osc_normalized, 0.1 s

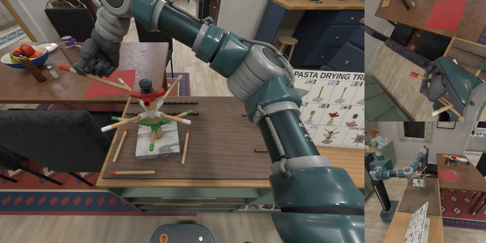R 460 271 328, -65 56 -52, 74 31 -60, 1, tips 18 34 106, 19 56 108, 6 45 63, -10 43 56, -22 42 51. Base. Head 0 50. Camera 131 0 535, 64 0 -77, 0 -100 0

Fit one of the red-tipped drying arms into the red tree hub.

[-0.016, 0.000, 0.000, -0.004, -0.002, 0.003, 1.00, 0.000, 0.000, 0.000, 0.000, 0.000, 0.000, 0.000, 0.000, 0.000, 0.000, 0.000, 0.000, 0.000, 0.000, 0.000, 0.000, 0.000, 0.000, 0.000, 0.000]
